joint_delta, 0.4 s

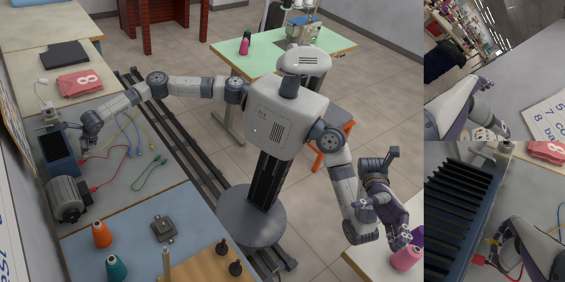R joints 82 61 -93 53 73 -71 119, 620 -628 835, 43 22 -88, -36 -85 -39, 1, tips 17 35 107, 18 57 108, 7 45 62, -10 43 56, -22 42 51. L joints 30 44 30 143 23 -89 114, 448 433 1268, 96 -23 13, -24 -97 1, 96, tips 15 12 123, 21 -106 124, 4 -106 125, -13 -107 122, -28 -104 102. Torso joints 621. Base. Camera 984 300 1851, -58 -39 -71, -62 78 8

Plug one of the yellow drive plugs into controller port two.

R499474505454503500489499t501506497i501494497m500500500r500500500l500500500
